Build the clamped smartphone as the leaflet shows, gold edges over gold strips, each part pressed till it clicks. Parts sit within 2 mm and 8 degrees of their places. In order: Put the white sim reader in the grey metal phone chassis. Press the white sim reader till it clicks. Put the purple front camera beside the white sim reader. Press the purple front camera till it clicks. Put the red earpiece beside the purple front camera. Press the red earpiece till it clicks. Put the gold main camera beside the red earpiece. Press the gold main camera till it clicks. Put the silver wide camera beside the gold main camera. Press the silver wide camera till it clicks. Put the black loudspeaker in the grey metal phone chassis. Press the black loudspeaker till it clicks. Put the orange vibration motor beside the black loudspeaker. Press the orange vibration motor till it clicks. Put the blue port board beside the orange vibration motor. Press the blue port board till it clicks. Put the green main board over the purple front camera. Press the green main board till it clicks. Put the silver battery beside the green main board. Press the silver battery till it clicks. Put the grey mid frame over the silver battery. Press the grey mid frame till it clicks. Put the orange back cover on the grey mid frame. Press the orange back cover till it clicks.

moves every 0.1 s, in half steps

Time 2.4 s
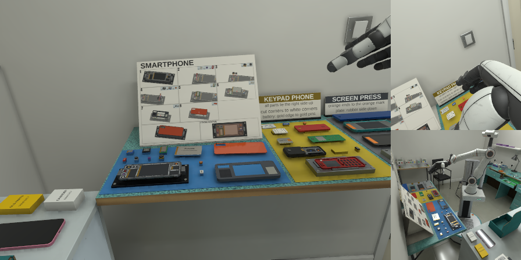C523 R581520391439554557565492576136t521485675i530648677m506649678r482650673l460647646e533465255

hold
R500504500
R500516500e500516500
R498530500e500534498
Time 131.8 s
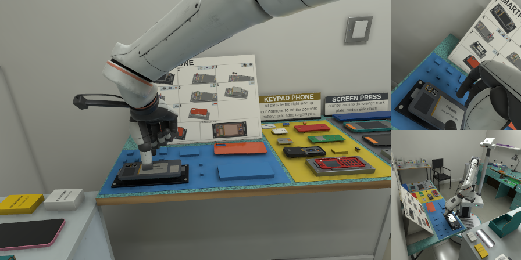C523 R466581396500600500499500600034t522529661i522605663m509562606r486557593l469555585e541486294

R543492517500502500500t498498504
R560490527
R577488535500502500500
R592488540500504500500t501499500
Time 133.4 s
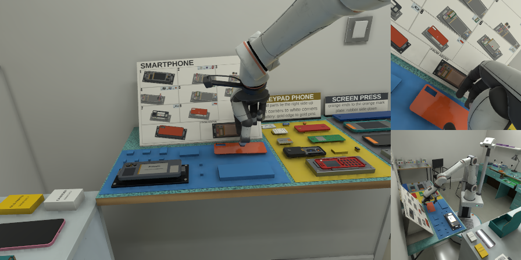C523 R530582426500600499507501600037t521526665i522607667m509562606r486557593l469555585e553486297

R502506498
hold
hold
R500498500
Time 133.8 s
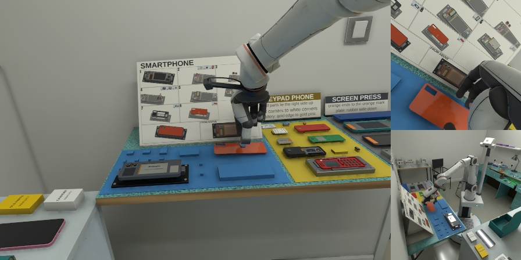C523 R530583426500600500507500600037t521526665i522607667m509562606r486557593l469555585e553486297

R500500500
R496510499
R492522498
R492528500
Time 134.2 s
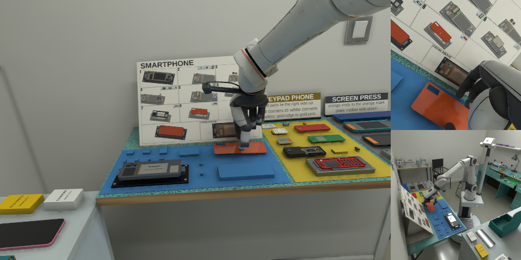C523 R530586427501600500507500600037t521526665i522607667m509562606r486557593l469555585e552486298

R492526500
R494518499
R498510498
R500508498
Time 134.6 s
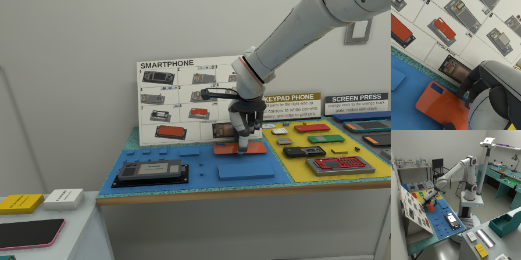C523 R529589427500600500507500600037t521526665i522607667m509562606r486557593l469555585e552486300

R500508498t501500501
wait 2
Rt502505491
hold
Rt502505491
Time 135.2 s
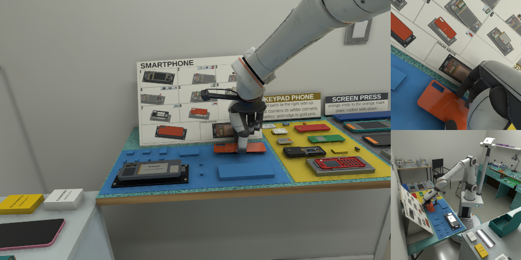C523 R529590427500600500507500600036t523529658i521610667m509562606r486557593l469555585e552487300

Rt499501503i500495499m500500499
Rt499503504i501492498m500500497r500500497l501501497
Rm500499495r500500496l501501496
R503504496t499505500i501491498m500500495r500500496
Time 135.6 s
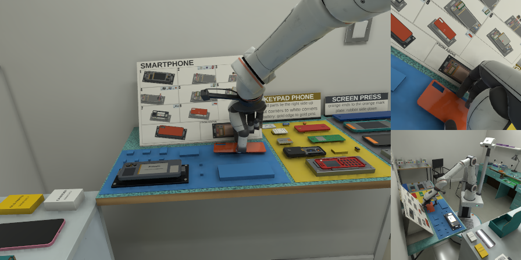C523 R528589427500600501507499600034t523529661i521608666m509561601r486557590l470556582e552487300

R501498496t499506499m500500495r500500496l501501496
R501492496t499507498i501490497m500500496r500500496
R500486498t500507498m500500496r500501496l501501497
R500480498i501491498m500500496r500501496l500501497
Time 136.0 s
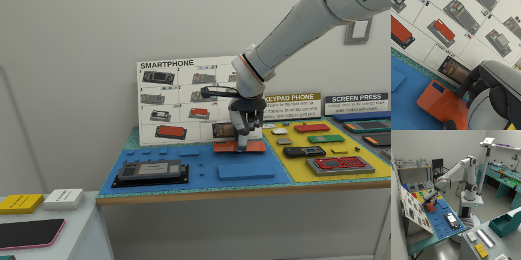C523 R529588427500600500507500600034t523529662i521607666m509562596r486558585l470557577e552486300

R500476498m500500496r500501496l500501497
R500480498m500500496r499501496l500501497
R500490498
R500496500m500501497r499502498l500501498
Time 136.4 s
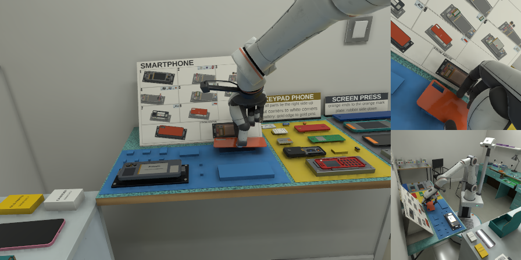C523 R529585427500600500507500600034t523529662i521607666m509562591r486559581l469558574e552486298

R500498500
Rm500502498r500502498
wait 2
R498500498
hold
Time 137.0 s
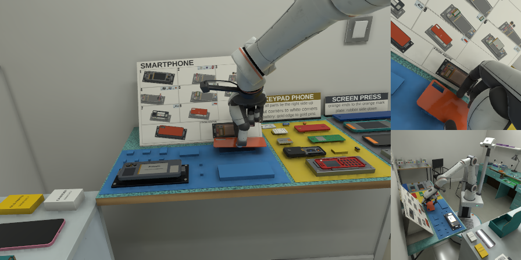C523 R529585427500600500507500600035t523529662i521607666m509564589r486561579l469559573e552486298

hold
hold
R500488498
R495480497
R474474486
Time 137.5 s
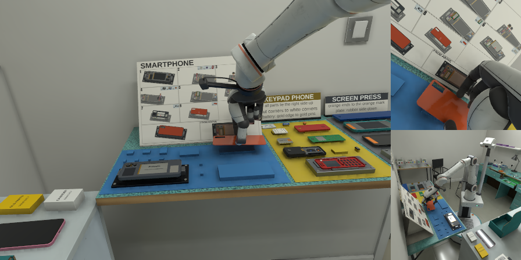C523 R527582426500600500507500600035t523529662i521607666m509564589r486561579l469559573e552486298

R452476476502498500500
R432480465502496500500
R415486458500494500500
R408486454500494498500
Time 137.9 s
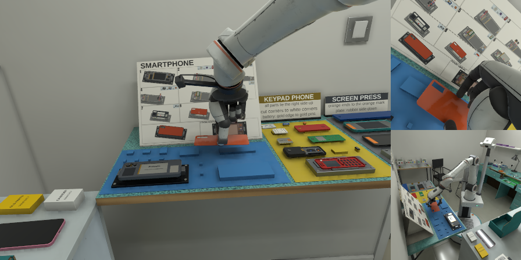C523 R511578418501600501504499600035t523529662i521607666m509564589r486561579l469559573e551485293

R406488452502494498500
R408494452502494500500
R408498454502494502500
R408504454500492502500
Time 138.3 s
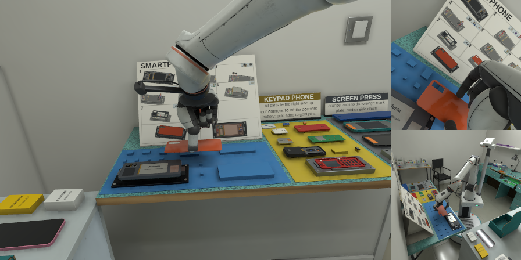C523 R493577409501600504500496600035t523529662i521607666m509564589r486561579l469559573e550485290

R409508454500494500500
R409510454502494502500
R415512458500494502500
R430512465500496502500
